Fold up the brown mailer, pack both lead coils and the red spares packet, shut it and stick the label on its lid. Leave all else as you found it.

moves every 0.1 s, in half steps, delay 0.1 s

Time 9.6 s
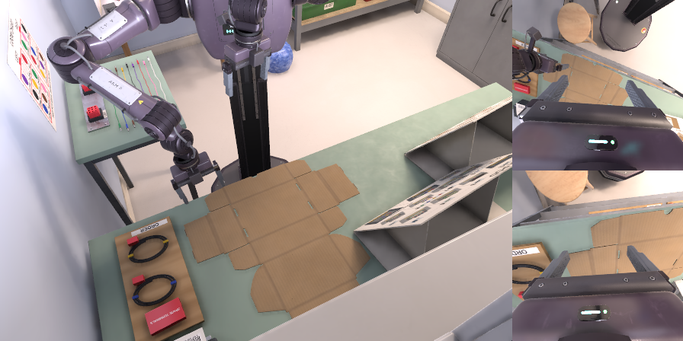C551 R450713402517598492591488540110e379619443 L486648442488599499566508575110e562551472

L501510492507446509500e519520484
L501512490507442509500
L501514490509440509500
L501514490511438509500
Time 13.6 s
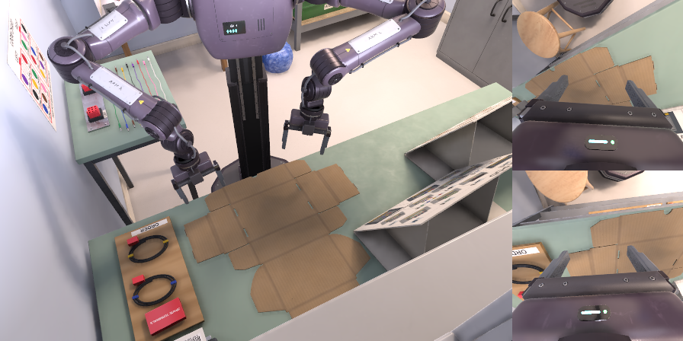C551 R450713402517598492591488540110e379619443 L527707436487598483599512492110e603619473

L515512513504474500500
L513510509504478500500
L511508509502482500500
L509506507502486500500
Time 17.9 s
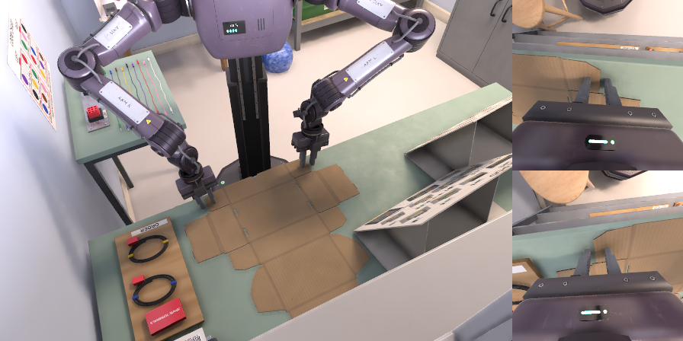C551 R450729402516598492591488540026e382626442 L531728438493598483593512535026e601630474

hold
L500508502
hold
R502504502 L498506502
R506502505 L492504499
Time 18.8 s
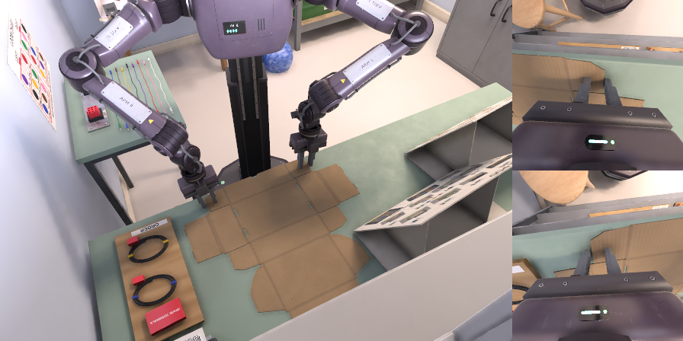C551 R452729402516598492591489540027e382627441 L529728437494598483593512535026e599631471

R505498514502504498500 L501498494498504502500
R506498520502508498500 L507498491498508502500
R506498526500512498500e496498502 L511500485498510502500
R507498530500516498500 L514500481500512502500
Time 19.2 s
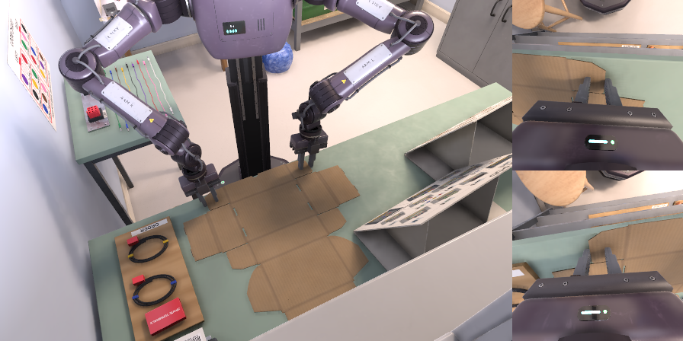C551 R452729406515598491593489534027e381627442 L531729435493598483595512530026e600631472

R509498531500518498500 L516498479500514502500
R511498531500518498500 L516498475498516502500
R511498531502518498500 L514500475498516502500e502488498
R511498529502518498500 L512500477498514502500
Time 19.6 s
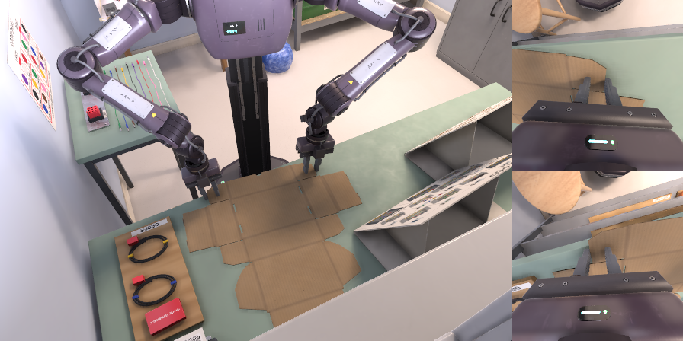C551 R453729412514598489597489521027e380628444 L535729430491598484597512519026e601628473

R512498525500516498500 L508498479500512502500
R512498517500510498500 L505498486500508502500
R509498511500506498500 L501500492498506502500
R507498507 L498500496
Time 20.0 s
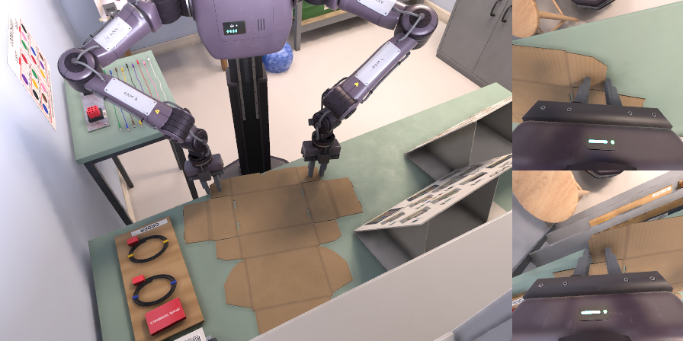C551 R454729415513598487599489513027e380629444 L537729426491598485598512513026e601627473

hold
hold
hold
R506500501502498498500 L492502499500498502500
R506500503500496498500 L490502499500496502500
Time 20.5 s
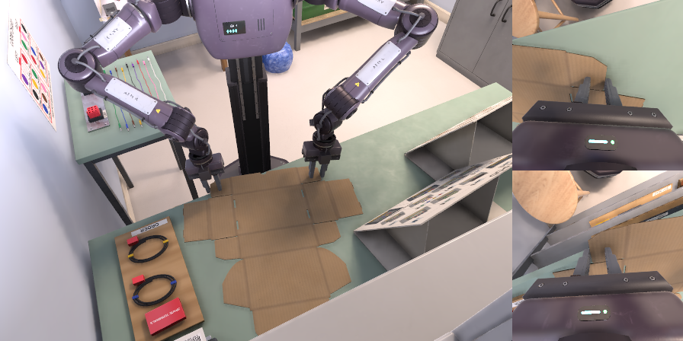C551 R454729416513598487599489513027e380629444 L537728426491598485598511513026e601627472

R506492501500496498500 L490494499
R506480503 L488482501
R514460503 L482460500
R525446506500500496500 L474446498498500504500
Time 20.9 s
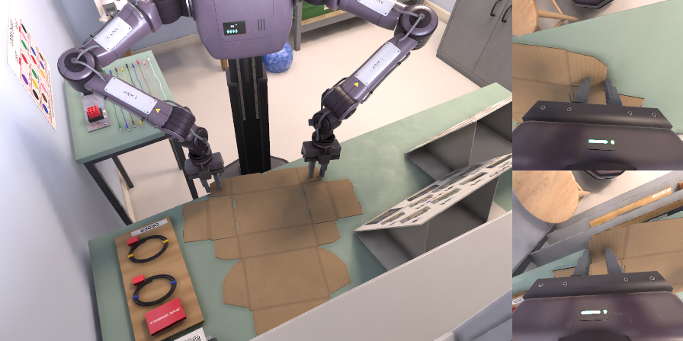C551 R454726416512599488598489515028e379627444 L537726426492599485598511515027e601626472

R541440509501500490500 L460440497497500510500
R555446509503500486500e509484487 L445444495497500516500e495484488
R569460512502500482500e515492485 L431460492498500518500
R577478513502500480500 L421478491498500520500
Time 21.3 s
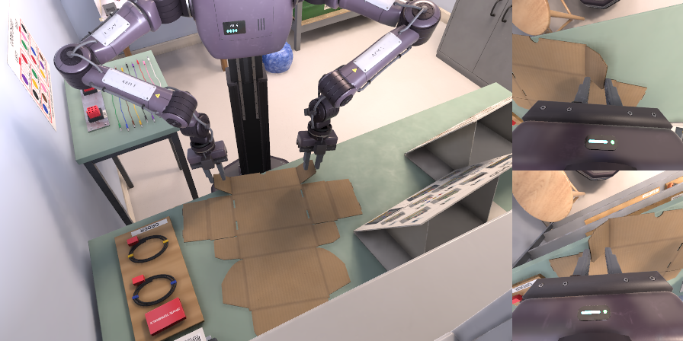C551 R462713417518598489598484514027e381624442 L529714425486598484597517515027e600622469

R577502513504500478500 L419500491498500524500
R571522512504500476500 L427516488496500524500
R557542509504500478500 L441530491496500522500
R545552508502500480500 L453540496496500518500
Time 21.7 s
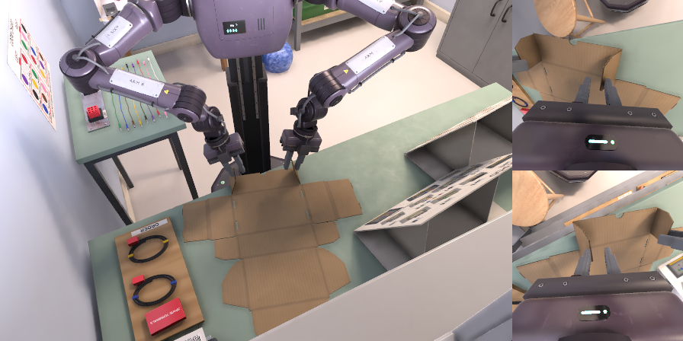C551 R478714419533594491594468514027e385629440 L513715422470594482593533514026e597629467

R529540508501500486500 L472538498497500512500
R513532507499500492500 L486532503499500508500
R504526504e506508499 L494526505e494510499
R500522502 L498522504e494506495
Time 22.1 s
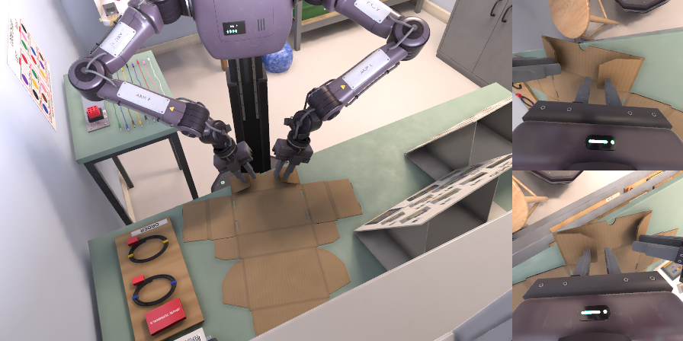C551 R483723420541591492591460513026e386634441 L507723422462591481590541514026e596633468

R500512500 L500512500
hold
hold
R484466499501500508500 L516468503501500492500
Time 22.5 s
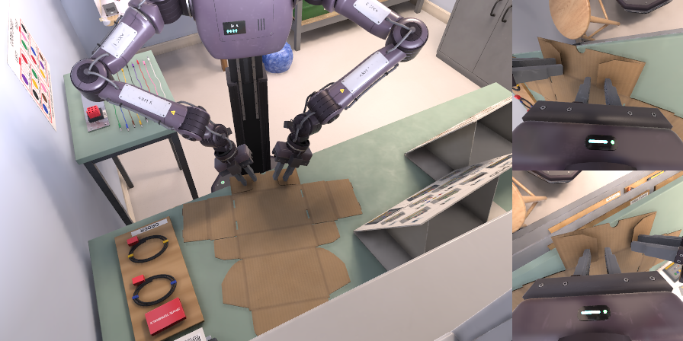C551 R483725420542590492590459514026e386635441 L507725422462590481590541514025e595633467

R470430497499500516500 L533430505503500484500
R463412495496500520500e501448484 L539412507502500478500
R459416491496500524500e508448479 L540416503502500476500
R460448459498500518500e511460483 L550448472502500482500
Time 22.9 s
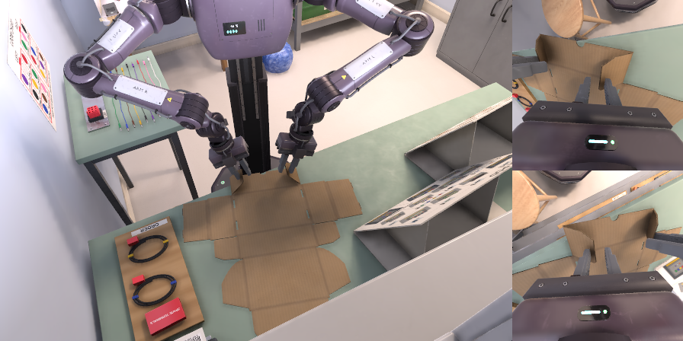C551 R476709418528595490595473514026e385625439 L515709422476595482595527514026e597624466

R463486425499500510500 L557486441501500490500
R464502407499500508500 L560502425501500494500
R466504405499500506500 L562504422501500494500e491486487
R466502409499500506500 L560502427499500494500e489488485
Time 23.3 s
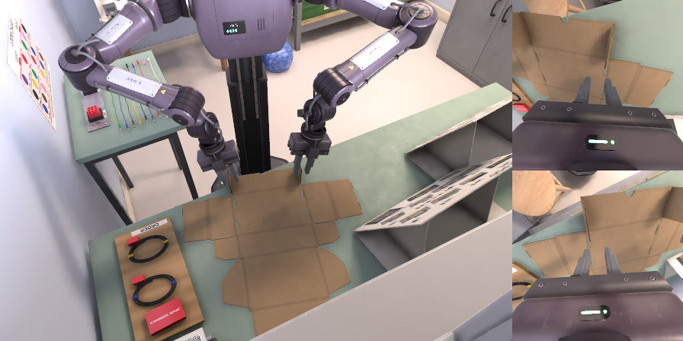C551 R468708399522597489597480514026e387621437 L528708407482597484597521515026e596621464

R464502413499500506500 L558502429499500494500e484492481
R464504413498500504500 L558506429e478496476
R468512410498500504500 L556514429499500494500e469498469
R475530416499500506500 L548530430499500494500
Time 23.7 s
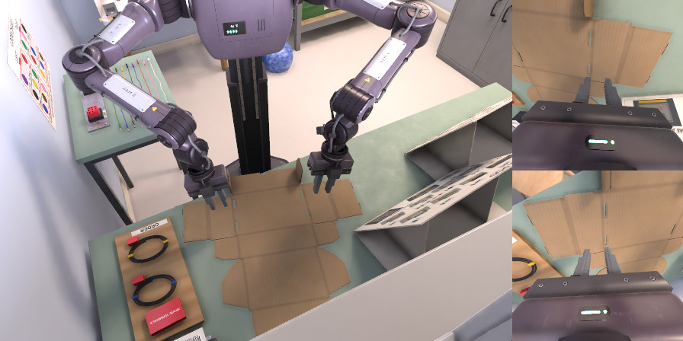C551 R460709379518598489598483515026e393620433 L541710390486598484597517515026e592619459

R482550425499500506500 L539550434499500494500
R491570443499500506500 L524568448499498494500
R500578458 L511576463499498494500
R502560482498500502500 L503558484500500496500
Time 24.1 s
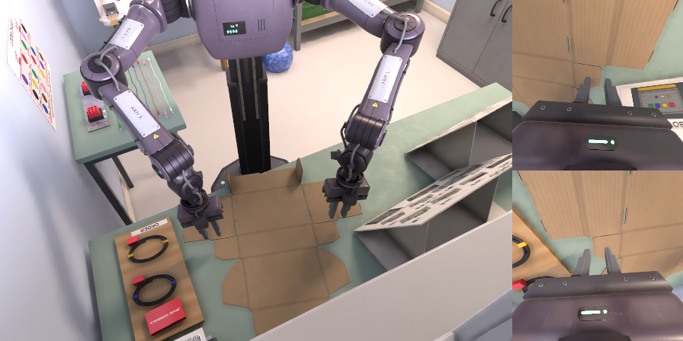C551 R458724364515598489598487515026e407627428 L547724378490598485598513515026e581626452

R504534500 L496532498
R508512505 L490514503
R513504507 L484506503
R517502507 L480504502
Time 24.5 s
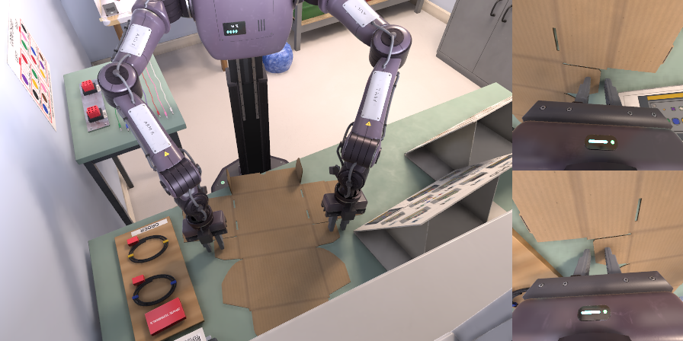C551 R460728364514598488598488515027e410629428 L546728377491598484598512515026e578628451

R516500505 L482502502
R510492503500500500500 L486494501
R508480503e506486495 L488482501
R514460505 L482460500e497480492
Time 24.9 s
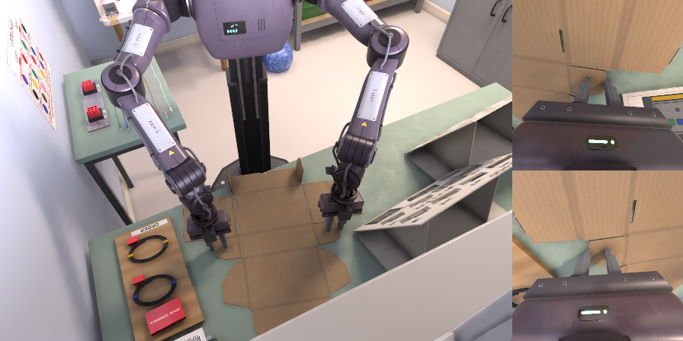C551 R461728364513598488598489515027e411628427 L545728377491598485598511515027e577628450

R525446508500500496500 L474444500
R541440511499500490500 L458440500499500508500
R555444513501500486500 L444446497497500516500
R567460514504500482500 L431460494498502520500
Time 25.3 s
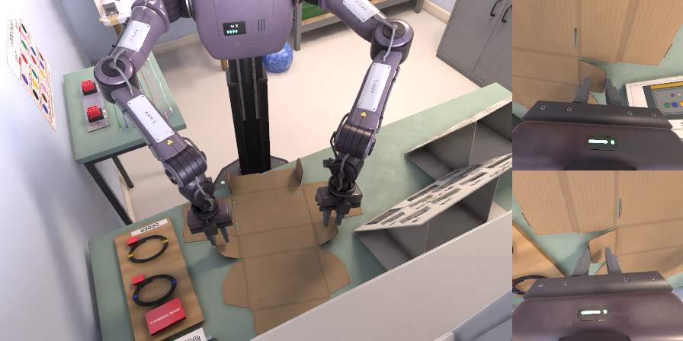C551 R467716365516598488598485515026e409623427 L538717376488598484598514515026e579623450

R567472510504500482500 L433472490498500518500
R569492512502500480500 L427490492498500520500
R567512514502500478500 L431510494496500522500
R557530513502500480500 L441530495496500520500e478528496
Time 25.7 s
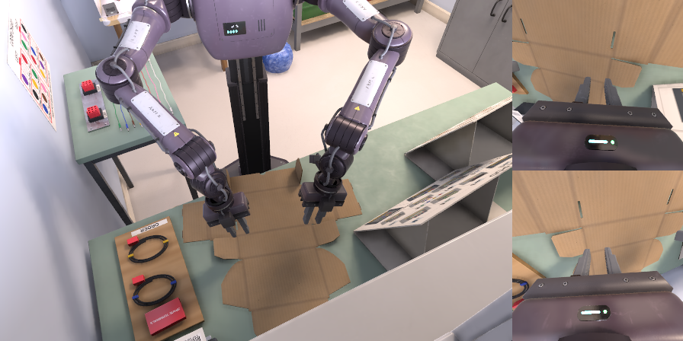C551 R482713367530595490595471514026e412627427 L523713373473595482595529514026e576626449

R545540508502500482500 L455540496498500518500
R529540506501500486500 L474540498497500512500
R512532505 L486534501499500506500
R504524504500500498500 L494526503
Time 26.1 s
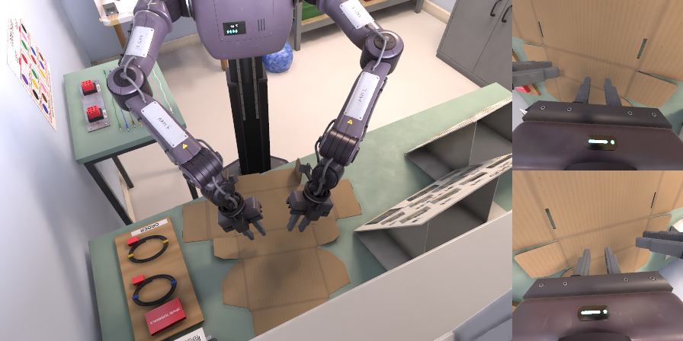C551 R491722369541591492591460513026e415633428 L515723372463591481591540514026e572632449

R498520504 L498520504
R498510504 L500510504
R500502502
hold
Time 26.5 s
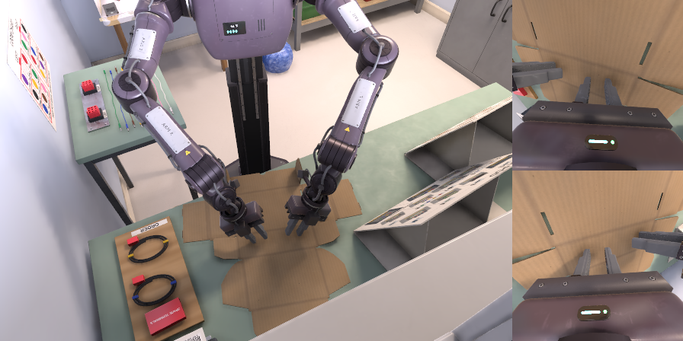C551 R491725369541591492591460513026e417635428 L514725372463591481590540514026e571633449

hold
R498498504
hold
L500498504
hold
L500498504
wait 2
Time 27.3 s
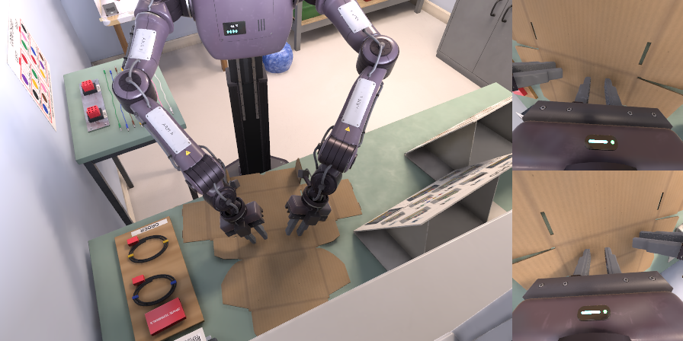C551 R491725369541591492591460513026e417635428 L515725372463591481591540514026e571633449

R474484498499500506500e497482494 L523480506499500494500
R447470493499500512500e485468493 L547466508501500488500
R437468491497500514500 L559466509503500486500
R435478494497500514500 L561474511503500486500
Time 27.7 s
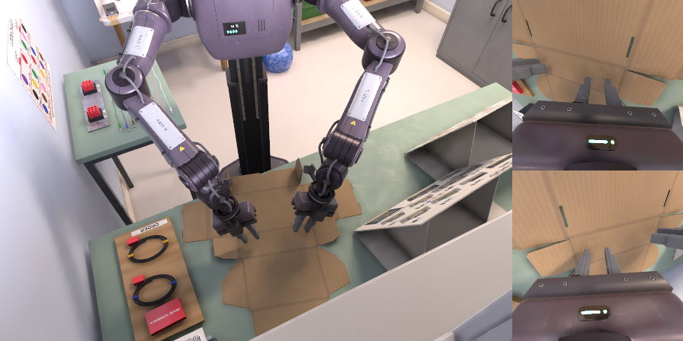C551 R480720367533594491594468514026e412629427 L525720374471594482594532514026e576629450

R433488492497500516500 L565484508503500486500
R431494492499500516500 L565494510503500484500e508480501
R433496494499500514500 L567498512503500484500e508484503
R433500494497500514500 L563500513503500486500e506490503
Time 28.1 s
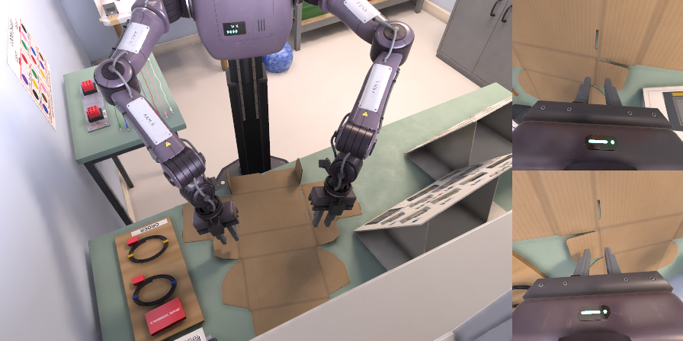C551 R465719364522597489597479514026e407626428 L540718375482597484597521515026e580625451

R446518497497500516500 L551518512503500486500e494498497
R462534497497500514500 L535534509501500486500
R484538499499500508500 L516536505501500490500
R500530502 L500530502
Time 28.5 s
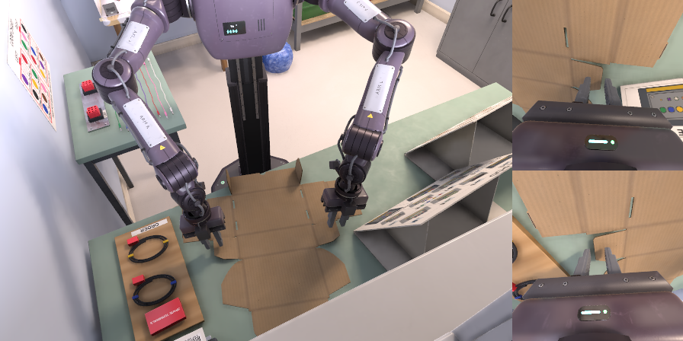C551 R458725363514598488598487514026e408627428 L546724376490598485598513515026e579626451

R514516505 L484516499
R525500508 L474502500
R527478508 L472482500
R529458510 L472464500498500502500
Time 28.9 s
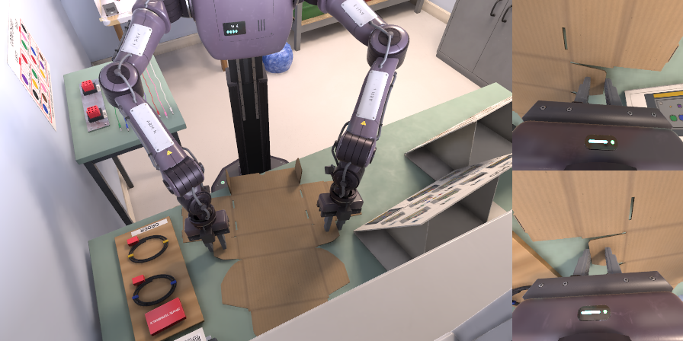C551 R461726364513598488598489514028e411628427 L543726376491599485598511516027e577627449

R547446510501498492500e511476493 L454450498497502508500
R565446512503498486500 L435448496497502516500
R573458514502498482500 L429458492498502520500
R565470512502500480500 L437470491498500518500
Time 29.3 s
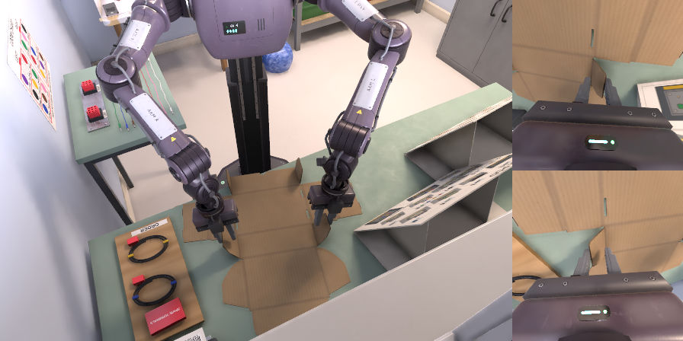C551 R472715365520597489597481514027e411624426 L532715375483597483597520514026e577624449

R565486512502500478500 L435486492498500520500
R563504513504500478500 L433504494496500522500e481516494
R555524511504500480500 L442524497496500522500
R545536510502500482500 L456536498498500518500
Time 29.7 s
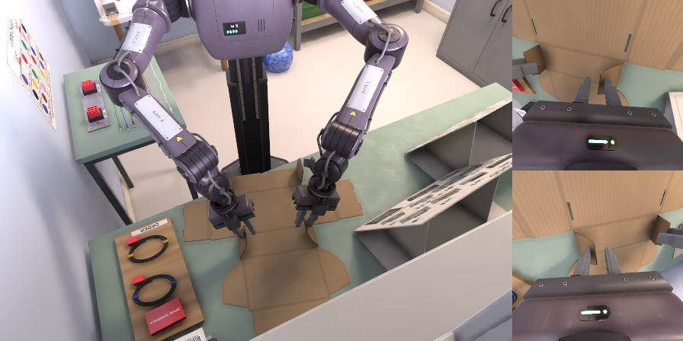C551 R486716367536593492593466513026e414628427 L518716372468593481593535514026e574627448

R529536508501500486500 L472536498499500512500
R516530505 L484530499499500506500
R506524503 L492524503
R500520504 L498520504
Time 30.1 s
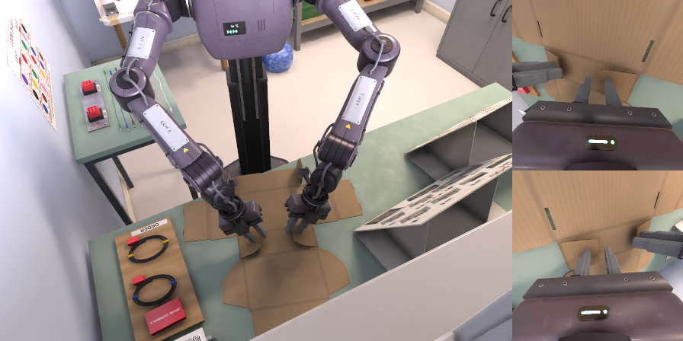C551 R491724368541591492591460513026e417633428 L514724372462591481591540514026e571632448

R498512502 L502512504
hold
R498502502
hold
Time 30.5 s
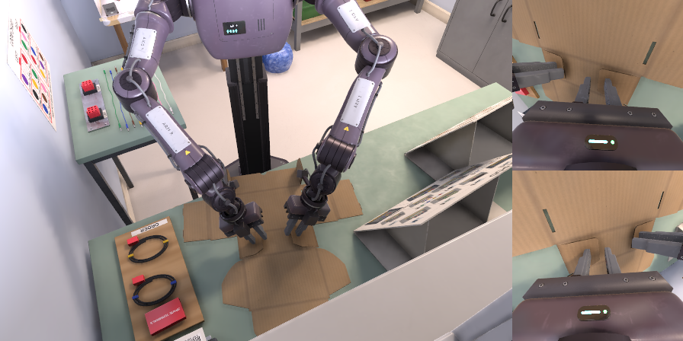C551 R491725368541591492591460513026e417634428 L514725372462591480590540513025e571633448

R496496502 L504498504
R484466501499500506500 L518468504501500494500
R472432498497502514500e485452489 L535432507503500484500
R466410497496502522500 L539412509502500478500
R456416502496500524540 L543416514502500476540e509440493
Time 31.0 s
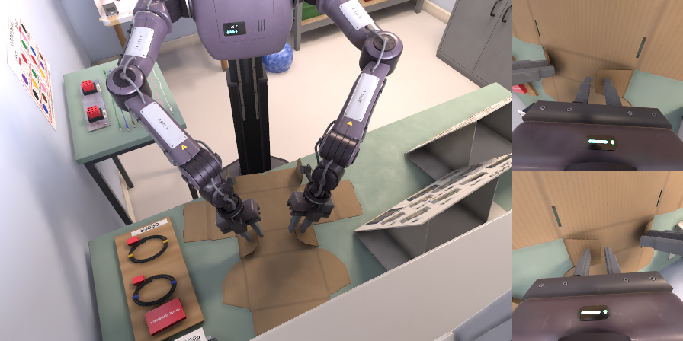C551 R485713367532594490594470513027e413625426 L520713372472594482594531514026e575625448

R433450514498500518540 L559448531502500482540
R412486528499500512540 L579484549503500490540
R402502533501500508540 L585502557503500492540
R403504534501498506540 L585504559501500492540
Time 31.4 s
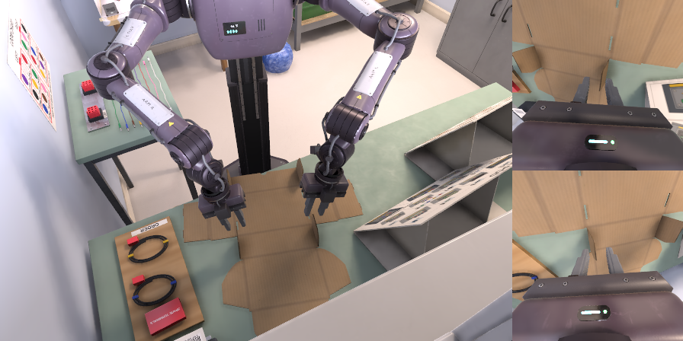C551 R468707371522597489597480513053e400621429 L536707381482597483597521515051e586620454

R403506534499498506537e434492530 L584506561501500494539e556492549
R405512536499500508500e441492533 L582512561501500494500e550492548
R417528539501500508500e449502535 L569528560501500492500
R432550544501500508500e462514529 L553550562501500492500
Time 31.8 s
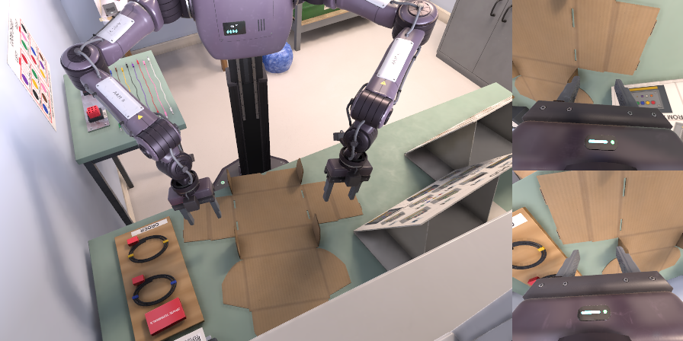C551 R447710379517598488598485514090e385620438 L553710395487598484598515515066e598619466

R458572544499500508500e480524520 L529572554501502494500
R483580540499500506500e501532506 L508580542501500494500
R496562524e508524499 L498562524
R501534508 L495534508500500498500
